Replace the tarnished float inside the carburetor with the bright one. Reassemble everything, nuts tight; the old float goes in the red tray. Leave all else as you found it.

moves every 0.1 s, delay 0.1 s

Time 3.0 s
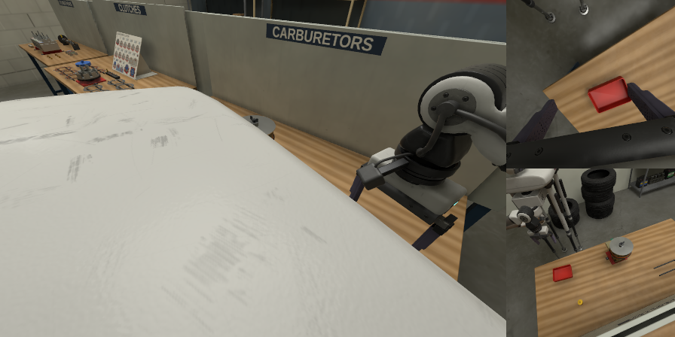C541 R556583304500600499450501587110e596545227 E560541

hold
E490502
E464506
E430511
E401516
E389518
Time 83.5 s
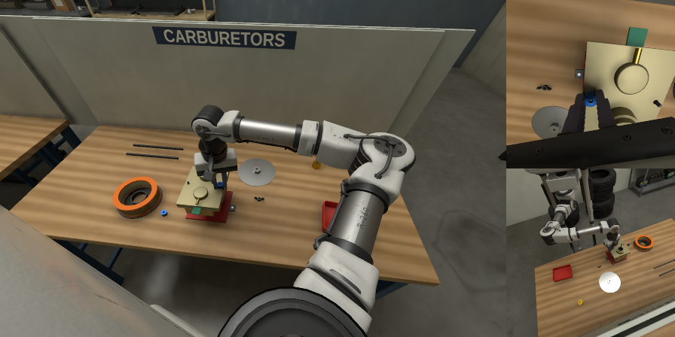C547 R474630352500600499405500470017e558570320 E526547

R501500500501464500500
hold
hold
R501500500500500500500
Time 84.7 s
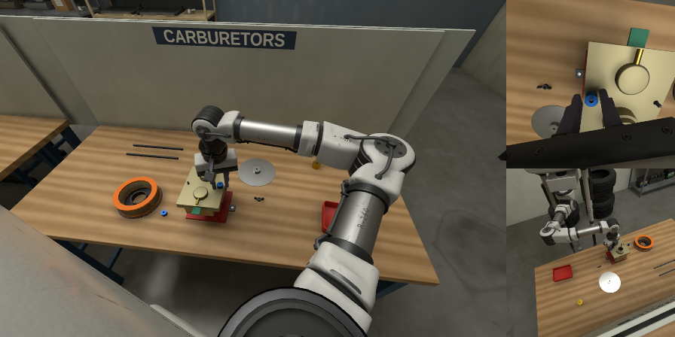C547 R474630352500600500400500499027e558569320 E526547

R500500500499560500500
R500500500499560500500e499496500
R500500500500559500500
R500500500500560500500
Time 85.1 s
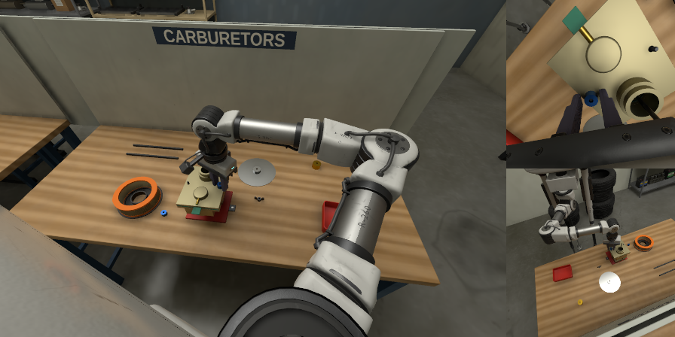C547 R474629352500600500432500574027e558567320 E526547

R500500500500560500500
R500500500499560501500
R500500500499559501500e500495499
R500500500500559500500
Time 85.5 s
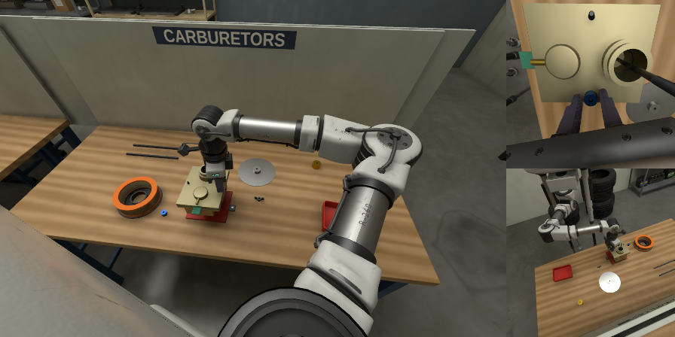C547 R474629352500600500499500600027e558565319 E526547

R500500500500560500500
R500499500500560500500e500494499
R500499500499560500500
R499500500499559500500
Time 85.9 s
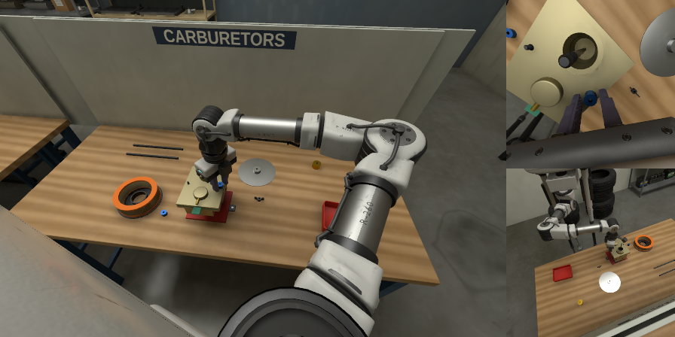C547 R474629352500600500574500568027e557562319 E526547

R499500500499560500500
R500500500500560500500
R500500500500560500500
R500500500500559500500
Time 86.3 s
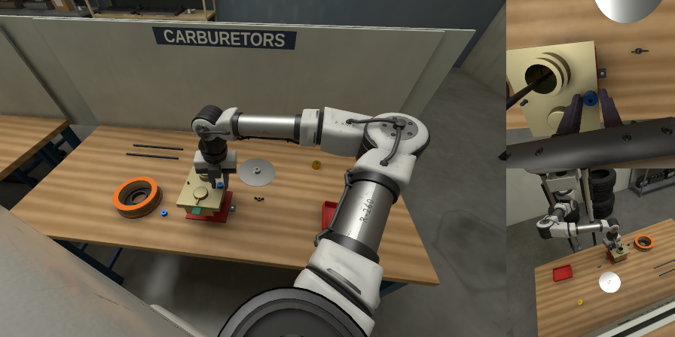C547 R474629352500600500600500490027e556558319 E526547

R500500500499559500500e498491499
R500500500499560501500
R500500500500560500500
R500500500500556500500
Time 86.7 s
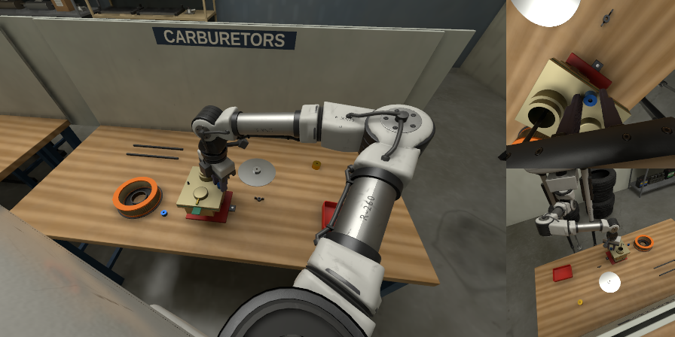C547 R474630352500600500551500414027e555553318 E526547

R500500500499536500500
R500500500500515500500
R500500500
hold
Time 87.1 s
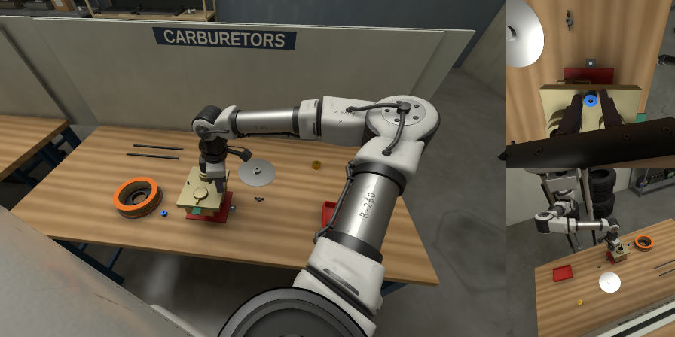C547 R474630352500600500510500400027e554550318 E526547

R500500500500499500473
hold
hold
hold
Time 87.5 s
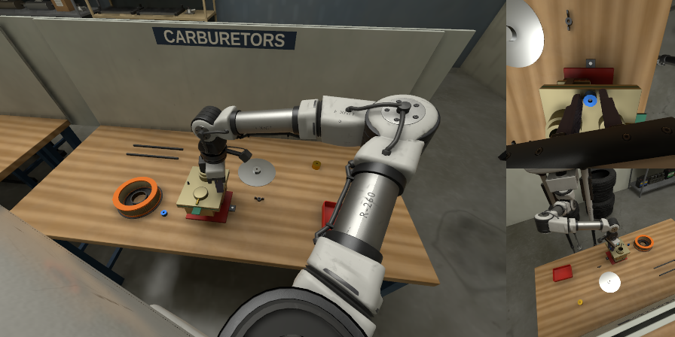C547 R474630352500600500511500401018e554550318 E526547

hold
hold
R500500500500497500500
R500500500500477500500
R500500500500455500500
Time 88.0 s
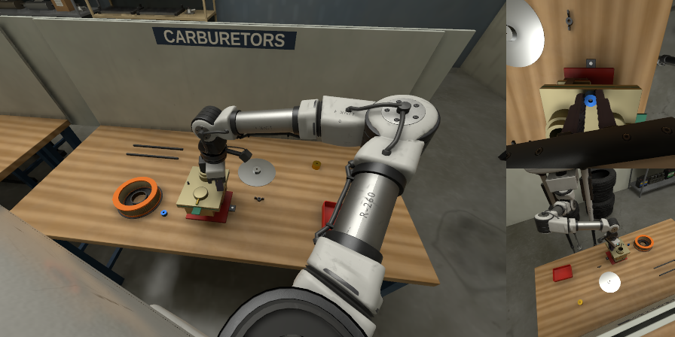C547 R474630352500600500515500401017e555551318 E526547

R500500500500443500500
R500500500500441500500e504515502
R500500500500441500500
R500500500501440500500
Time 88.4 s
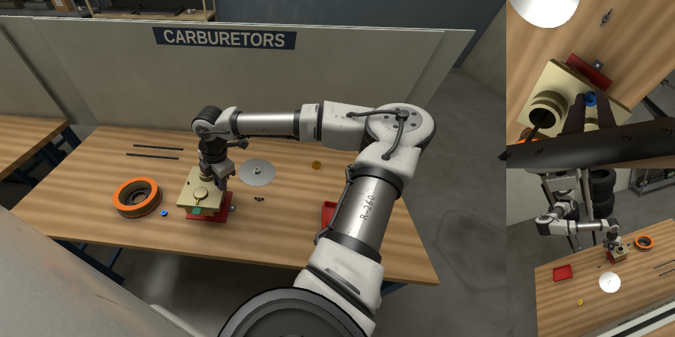C547 R474630352500600500580500440017e556556319 E526547

R500500500501440500500
R500500500501440500500
R500499500501440500500
R500499500501440500500
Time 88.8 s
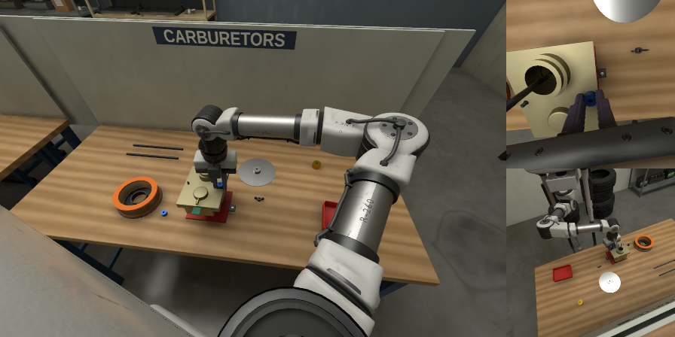C547 R474629352500600499598500520017e557560319 E526547

R501499500501441500500
R501499500501441500500
R501499500501440500500
R501499500501440500500
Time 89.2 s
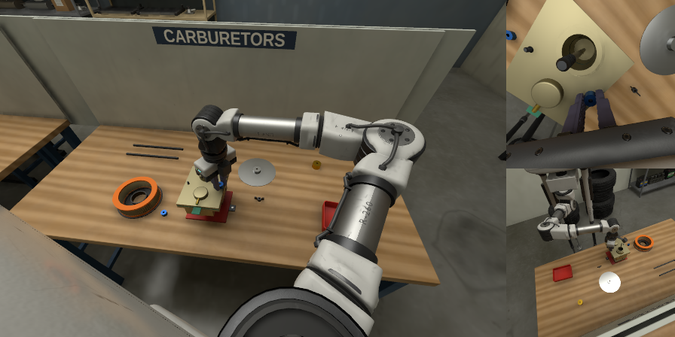C547 R474629352500600500560500580017e557563319 E526547

R501499500501440500500
R501499500501441500500
R501499500501441500500
R501499500501440500500
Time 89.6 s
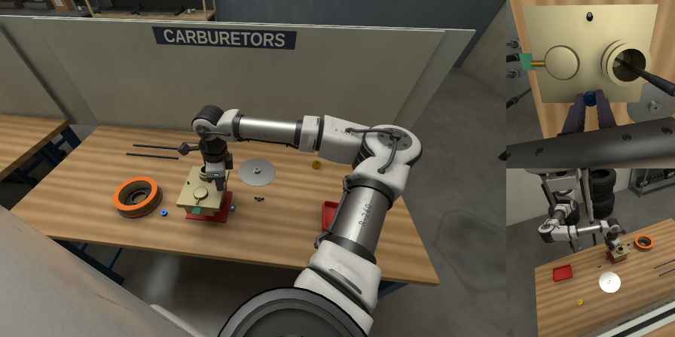C547 R474629352500600500471500596017e558566320 E526547

R501499500501440500500
R501499500501440500500e502509500
R501499500501440500500
R501499500501440500500
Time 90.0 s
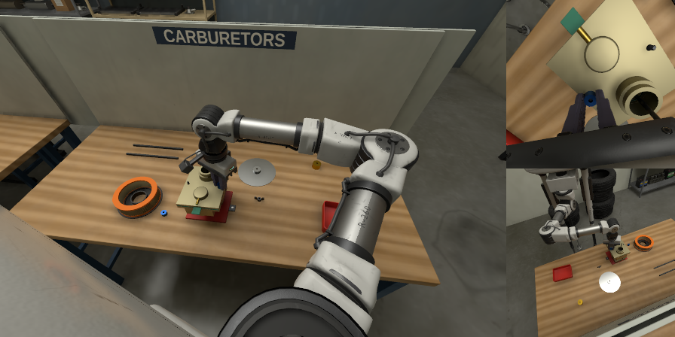C547 R474629352500600499414500551017e558568320 E526547

R501499500501441500500
R501499500501441500500
R501499500501440500500
R501499500501444500510
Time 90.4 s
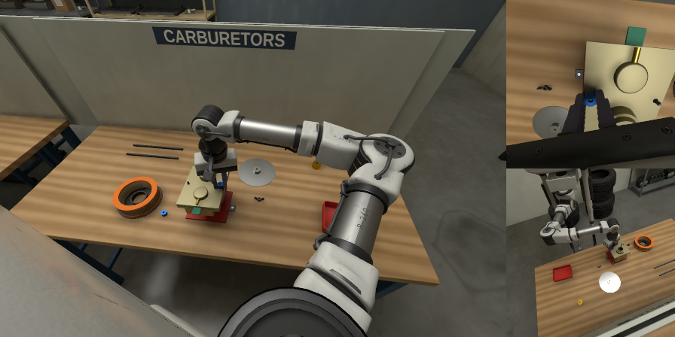C547 R474629352500600499408500461017e558571320 E526547

R501499500501463500500
hold
hold
R500500499
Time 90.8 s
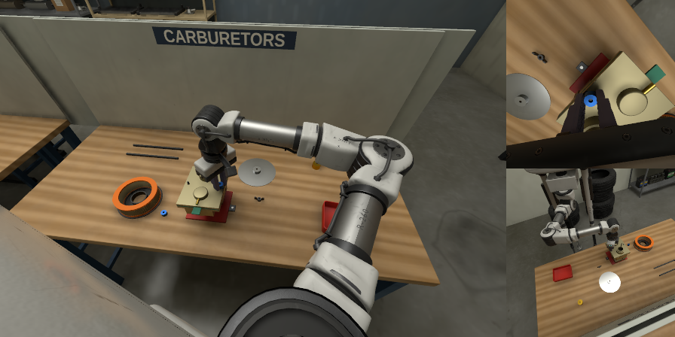C547 R474629352500600500433500426027e558572320 E526547

hold
R500501500500504500500
R500500500500523500500
R500500500499545500500
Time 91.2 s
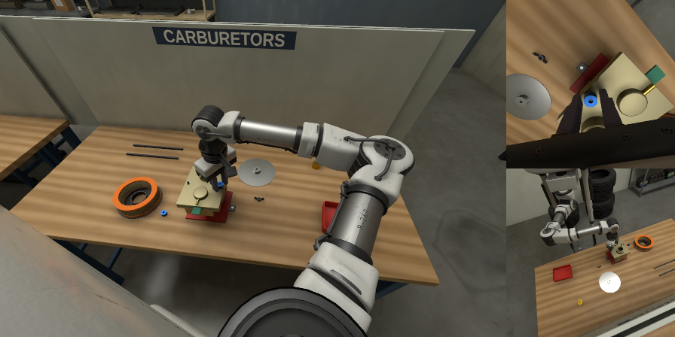C547 R474629352500600500432500427027e558572320 E526547

R500500500499557500500e500498500
R500500501500559500500
R500500500500559500500
R500500500500560500500
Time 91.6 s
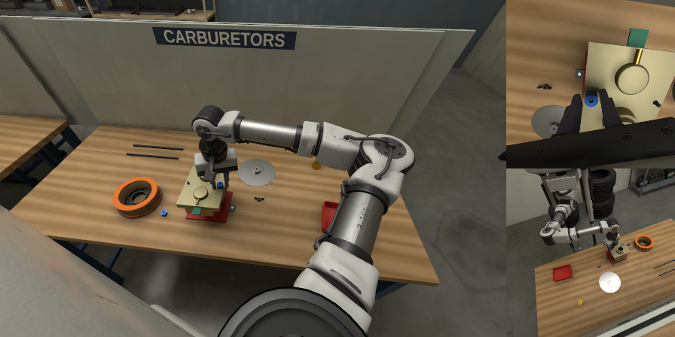C547 R474629352500600500400500499027e558570320 E526547

R500500500499560501500
R500500500499560501500
R500500500499560500500
R500499500500560500500e499497500
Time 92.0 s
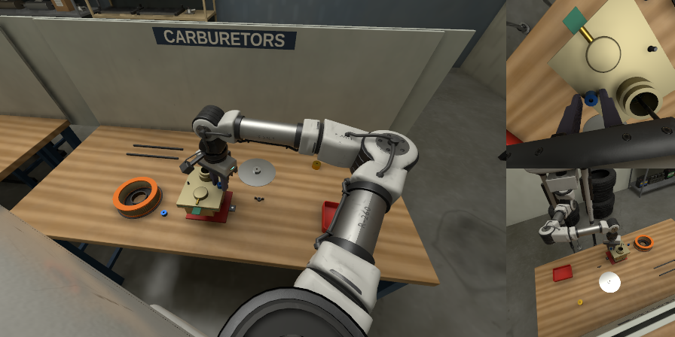C547 R474630352500600499432500574027e558567320 E526547

R500499500500559500500
R500500500500559500500
R500500500499560500500
R499500500499560500500
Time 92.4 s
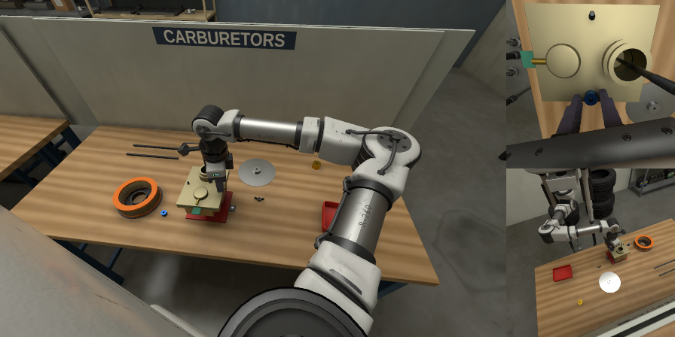C547 R474629352500600500499500600027e558566320 E526547

R500500500500560500500
R500500500500559500500
R500500500500559500500
R500500500500560500500
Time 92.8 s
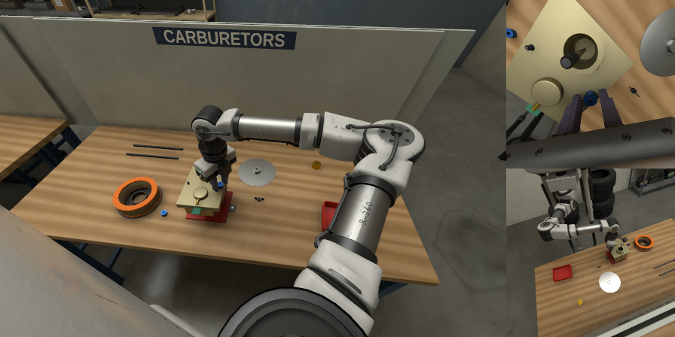C547 R474629352500600500580500560027e557561319 E526547

R500500500500560501500
R500500500499560501500e499495499
R500500500499560500500
R500500500499559500500
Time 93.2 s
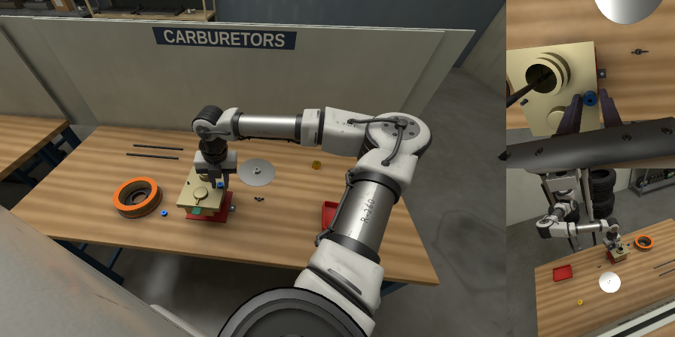C547 R474629352500600500598500480027e557558319 E526547

R500499500500559500500
R500500500500560500500
R500500500499560500500
R499500500499556501500
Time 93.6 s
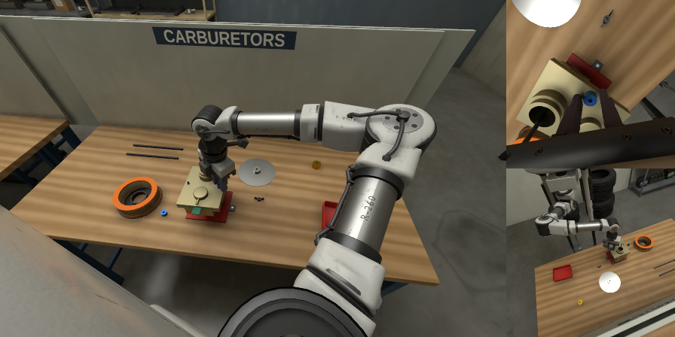C547 R474629352500600500551500414027e555552318 E526547

R500500500500536500500
R500500500500515500500
hold
hold
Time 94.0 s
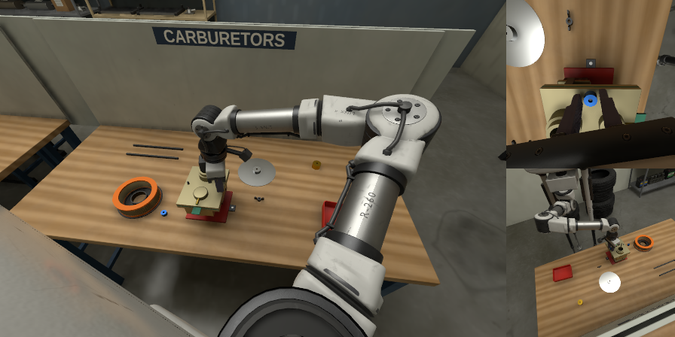C547 R474629352500600500510500400027e555550317 E526547

R500500500500499500473
hold
hold
hold
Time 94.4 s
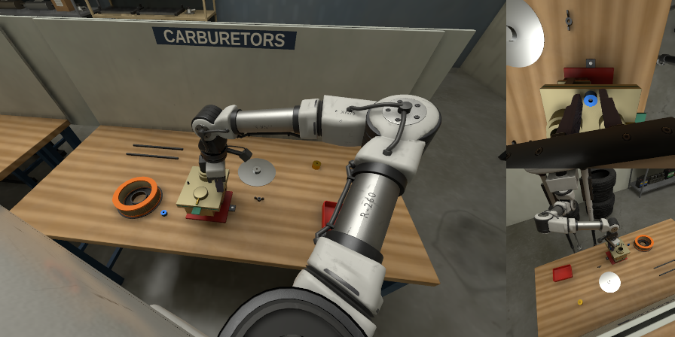C547 R474629352500600500511500401027e555550317 E526547

hold
hold
R500500500500496500500
R500500500500477500500e504509501
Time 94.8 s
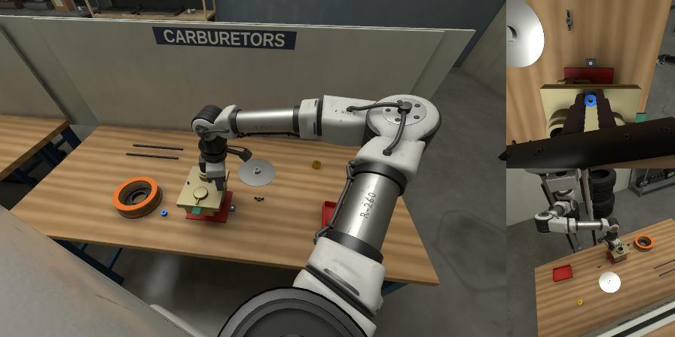C547 R474629352500600500511500401017e555550317 E526547

R500500500500456500500
R500500500501443500500
R500500500501441500500
R500500500501440500500
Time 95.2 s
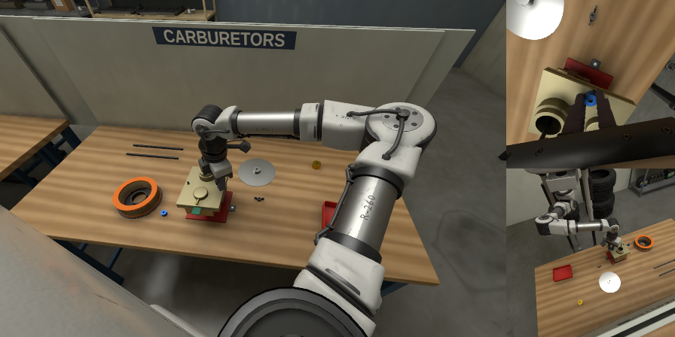C547 R474629352500600499566500425017e556555318 E526547

R500500500501440500500
R500500500501440500500
R500500499501441500500
R500500499501441500500
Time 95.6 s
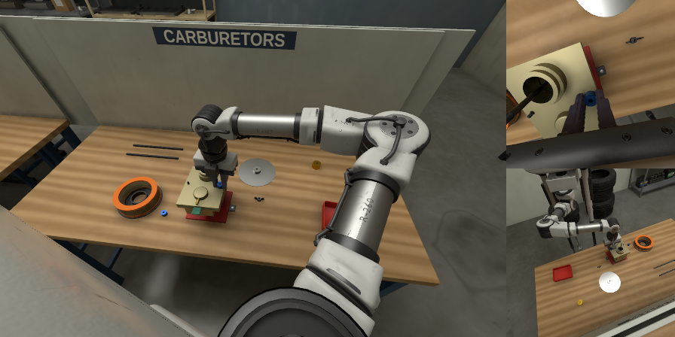C547 R474629352500600499600500499017e556559319 E526547

R500500499501440501500
R501500499501440501500
R501500499501440500500
R501500499500440500500
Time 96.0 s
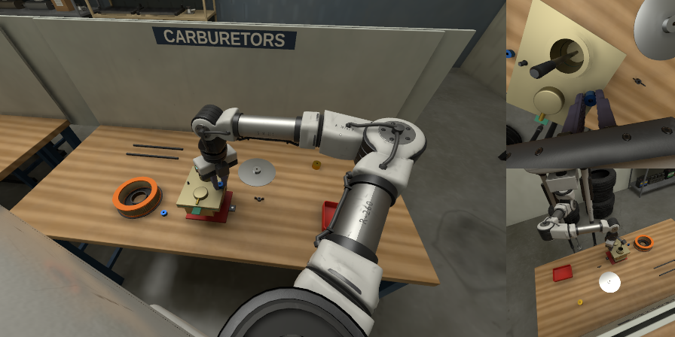C547 R474629352500600500575500566017e557562319 E526547

R501500499500440500500
R501500500500441500500
R501500500501441500500
R501500500501440500500
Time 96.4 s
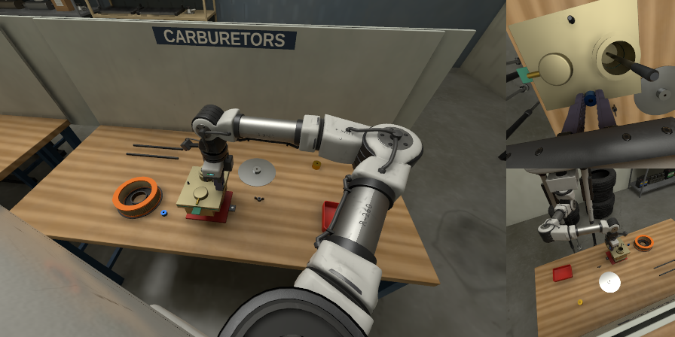C547 R474629352500600500501500600017e558565319 E526547

R501500500501440500500
R501501500501440500500
R501501500501440500500e502509500
R501501500501440500500
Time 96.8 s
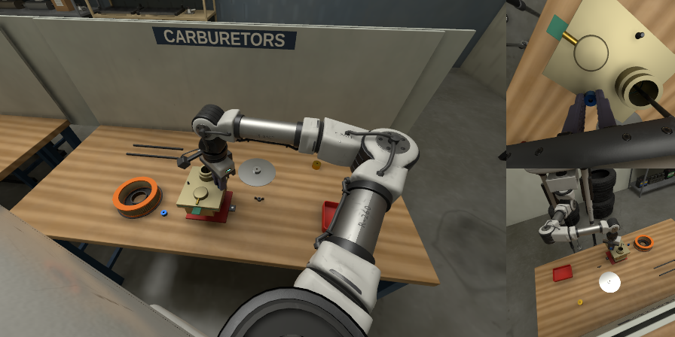C547 R474629352500600499420500560017e558569320 E526547

R501501500501441500500
R501501500501441500500
R501501500501440500500
R501501500501440500500
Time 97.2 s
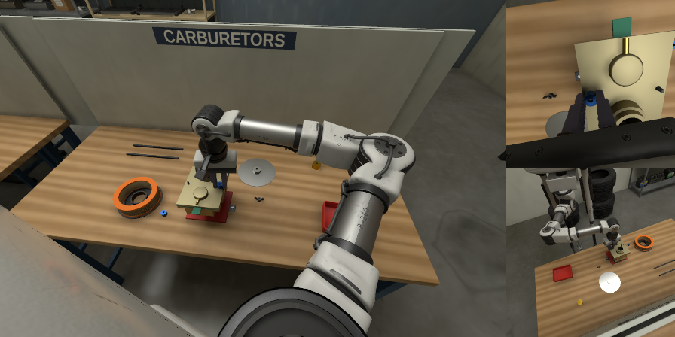C547 R474629352500600499402500481017e558571320 E526547

R501501500501444500510
R501501500501464500500
R501501500500485500500
hold
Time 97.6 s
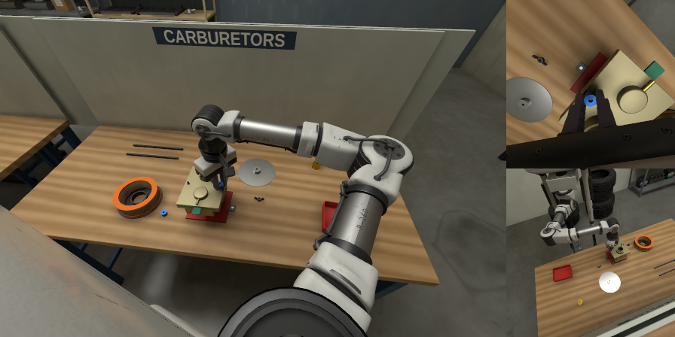C547 R474629352500600500433500426017e558572320 E526547

hold
hold
R500500500501504500500
R500500500500523500500
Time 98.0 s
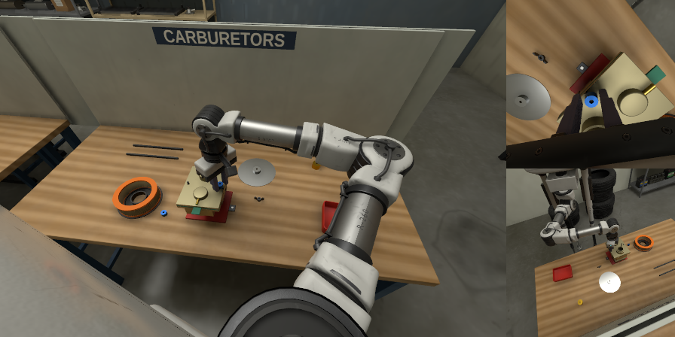C547 R474629352500600499433500426027e558572320 E526547

R500500500500545500500e500500500
R500500500500557500500
R499500500500559500500
R500499500499560501500
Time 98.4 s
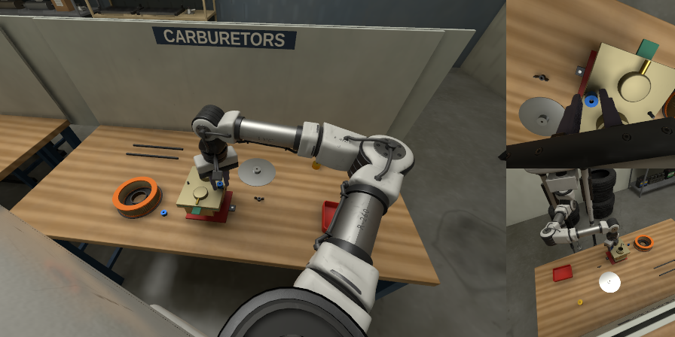C547 R474629352500600500405500468027e558571320 E526547

R500500500499560501500
R500500500499560500500
R500500500499560500500
R500500500500560500500e499496500
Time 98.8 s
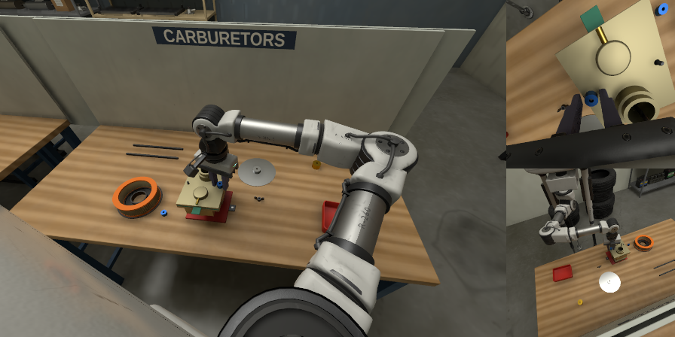C547 R474629352500600500419500558027e558568320 E526547

R500500500500559500500
R500500500500559500500
R500500500499560500500
R500500500499560500500
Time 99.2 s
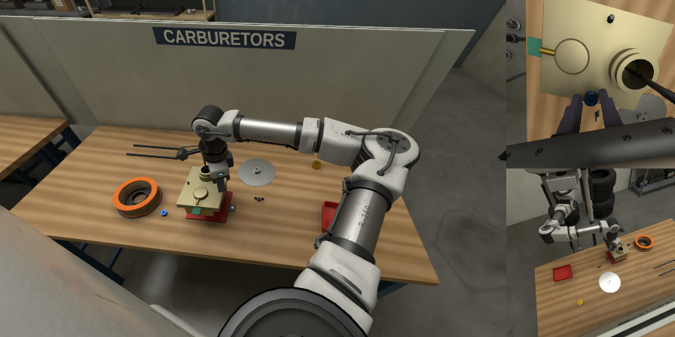C547 R474629352500600500478500598027e558567320 E526547

R500500500500560500500
R500500500500559500500
R500500500500559501500e499494499
R500500500499560501500
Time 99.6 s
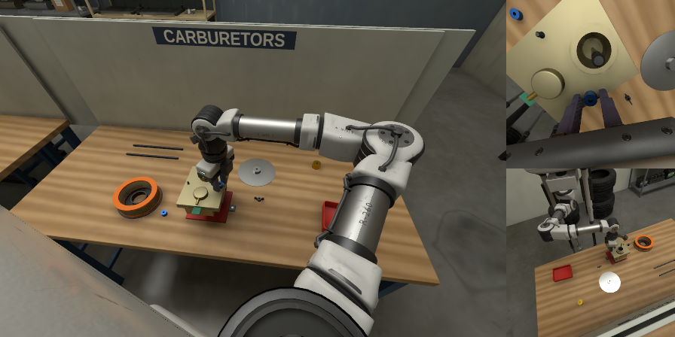C547 R474629352500600500566500575027e557562319 E526547

R500500500499560500500
R500499500499560500500
R500500500500559500500
R500500500500560500500e498492499
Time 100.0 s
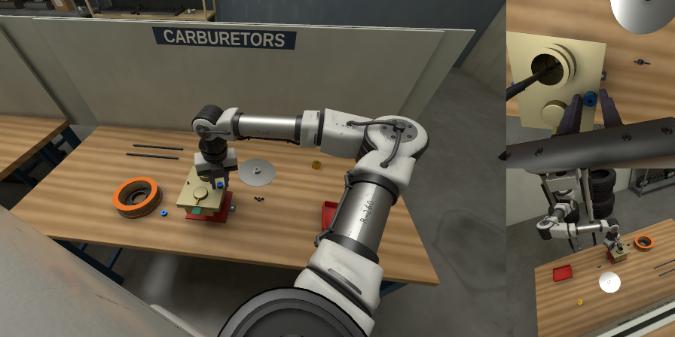C547 R474629352500600500600500501027e557558319 E526547

R500500500499560500500
R500500500499560500500
R500500500499559500500
R499500500500559500500
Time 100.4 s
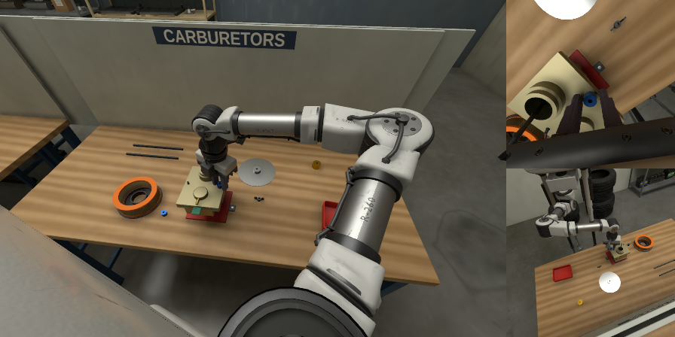C547 R474629352500600500575500434027e556555318 E526547

R500499500500556500500
R500500499500537500500e499495499
R500500500
hold
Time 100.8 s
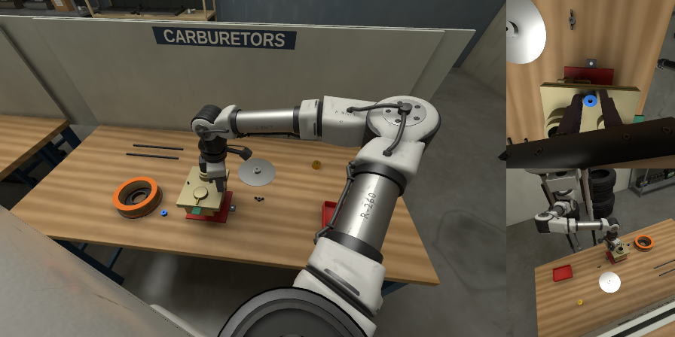C547 R474629352500600500512500401027e555551318 E526547

hold
R500500500500500500473
hold
hold
hold
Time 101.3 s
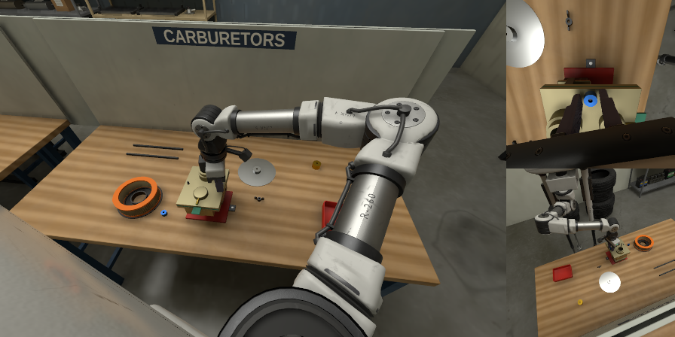C547 R474629352500600500510500401023e555551318 E526547

hold
hold
R500500500500496500500
R500500500500477500500
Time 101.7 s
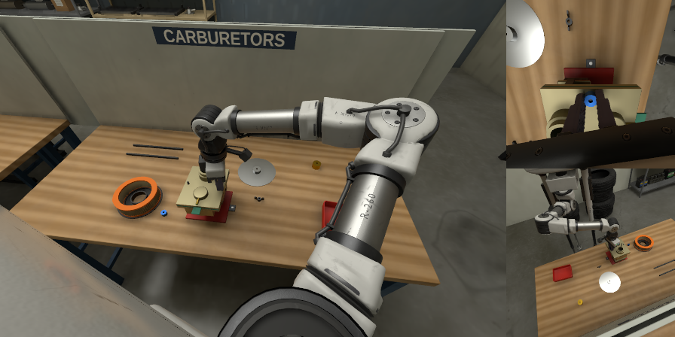C547 R474629352500600500510500401017e555551318 E526547

R500500500500455500500
R500500500500443500500
R500500500500441500500
R500500499501440500500
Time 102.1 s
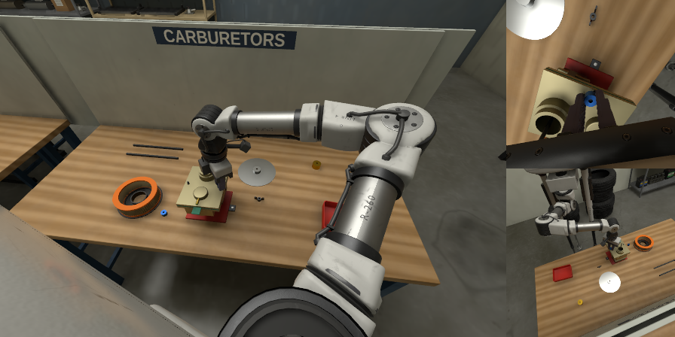C547 R474629352500600500558500418017e556554318 E526547

R500500499501440500500
R500500499501440500500
R500500499501441500500
R500500499501440500500
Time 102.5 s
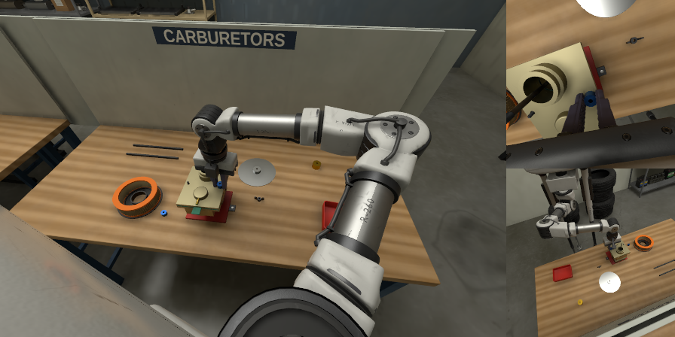C547 R474629352500600500600500499017e557559319 E526547

R501500499501440500500
R501500499500440500500
R501500499500441500500
R501500499500440500500
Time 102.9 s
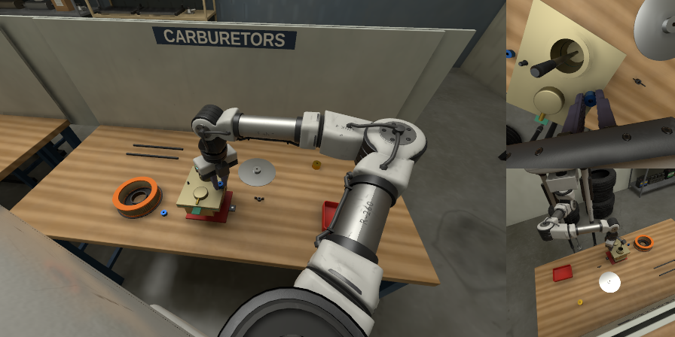C547 R474629352500600500575500566017e557562319 E526547

R501500499501440500500
R501500499501440500500
R501500499501441500500
R501500500501440499500e501510501
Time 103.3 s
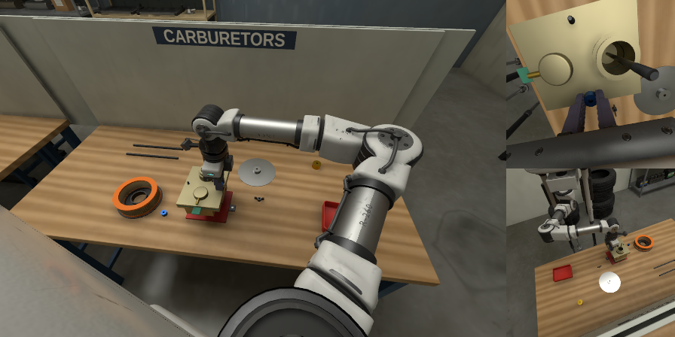C547 R474629352499600500501500600017e558565319 E526547

R501500500501440499500
R501500500501440500500
R501500500501441500500
R501500500501441500500
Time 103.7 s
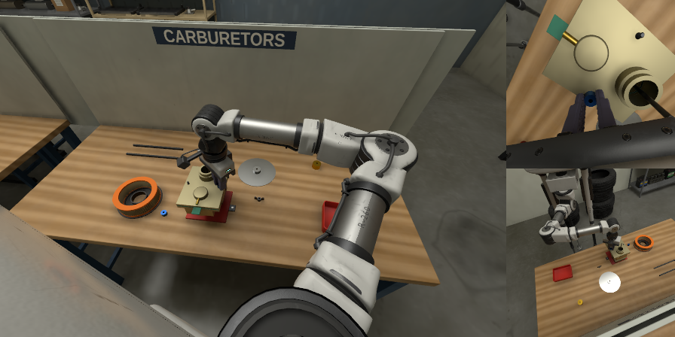C547 R474629352500600499426500568017e558569320 E526547

R501500500501440500500
R501500500501440500500
R501500500501440500500
R501500500501440500500
